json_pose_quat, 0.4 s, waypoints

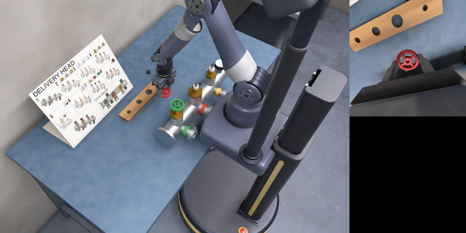R 421 61 896, 0 0 -100, -6 -100 0, 56. Base. Camera -166 812 2026, 33 -48 -81, -81 -59 2
{"arm": {"position": [0.421, 0.061, 0.896], "rotation": [0.000, -1.000, 0.029, 0.001], "gripper": 0.056}, "base": [0.000, 0.000, 0.000]}

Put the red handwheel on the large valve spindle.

{"arm": {"position": [0.376, 0.048, 1.019], "rotation": [-0.003, -0.991, 0.134, 0.001], "gripper": 0.047}}
